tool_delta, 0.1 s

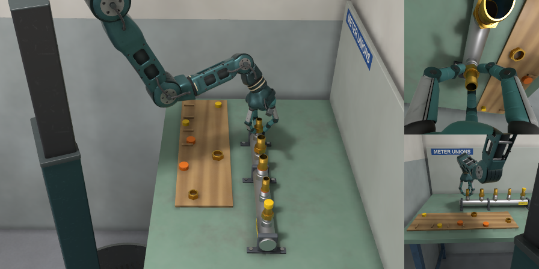R 189 1028 1425, 0 100 0, -95 0 31, 27, tips 0 -22 151, 19 11 151, -18 11 151. Base. Camera 1960, 0 60 80, 100 0 0

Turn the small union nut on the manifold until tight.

R500499500500500559485t500504499i492496497m508496497 B500500500
